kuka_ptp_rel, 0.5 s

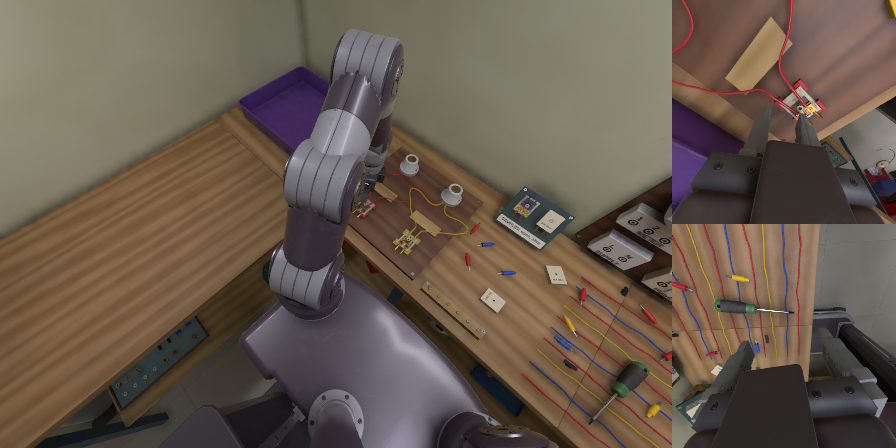R joints 40 7 36 91 0 45 42, 347 -428 171, 1 0 -100, -99 -13 -1, 94. L joints 23 32 22 104 -6 23 -72, 392 338 48, -3 3 -100, -82 -57 0, 38. Torso joints 700. Base. Camera -12 46 744, 34 34 -88, 71 -70 0

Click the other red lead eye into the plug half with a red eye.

L: PTP_REL {A1 0.56, A2 0.90, A3 0.27, A4 0.26, A5 -1.77, A6 -0.75, A7 -15.86}
